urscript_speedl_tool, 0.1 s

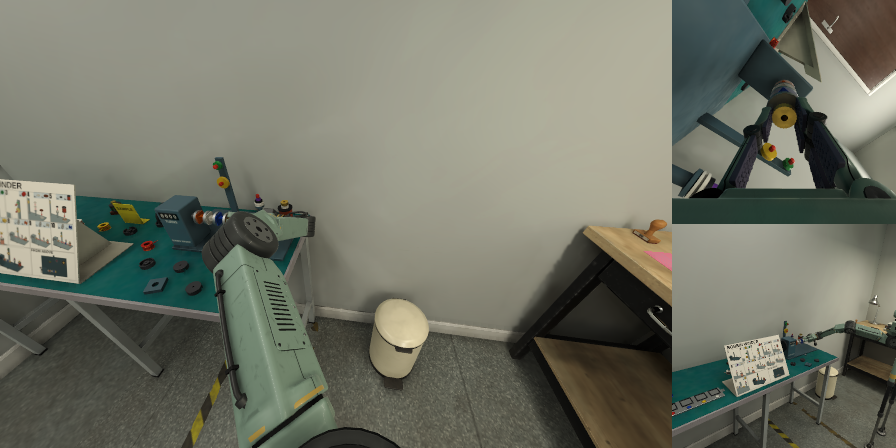R -346 439 634, -99 0 14, -10 -75 -65, 28. Base. Camera 554, 0 58 81, 100 0 0

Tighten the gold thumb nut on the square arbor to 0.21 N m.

speedl(in_tool([0.001, -0.004, 0.001, -0.01, 0.00, 2.01]), a=5)
rq_move(201)
set_base([0.000, 0.000, 0.00])
